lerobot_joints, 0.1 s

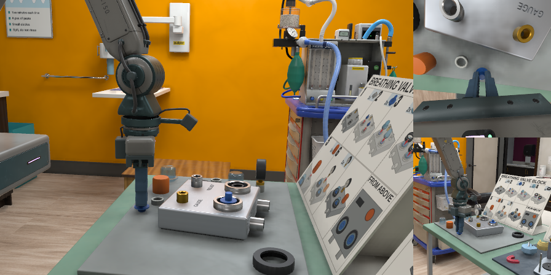R joints 4 31 -1 124 1 25 -18, 468 -36 35, 0 0 -100, 20 -98 0, 10. Torso joints 564. Base. Camera 642 -716 290, -8 98 -20, 100 9 3
{"j1.pos": 4.0, "j2.pos": 31.0, "j3.pos": -1.2, "j4.pos": 124.1, "j5.pos": 0.9, "j6.pos": 24.9, "j7.pos": -17.5, "grip.pos": 9, "t1.pos": 563.9, "forward.pos": 0.0, "left.pos": 0.0, "turn_left.pos": 0.0}

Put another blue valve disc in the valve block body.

{"j1.pos": 3.9, "j2.pos": 29.9, "j3.pos": -1.2, "j4.pos": 124.2, "j5.pos": 0.8, "j6.pos": 25.9, "j7.pos": -17.5, "grip.pos": 0, "t1.pos": 564.0, "forward.pos": 0.0, "left.pos": 0.0, "turn_left.pos": 0.0}
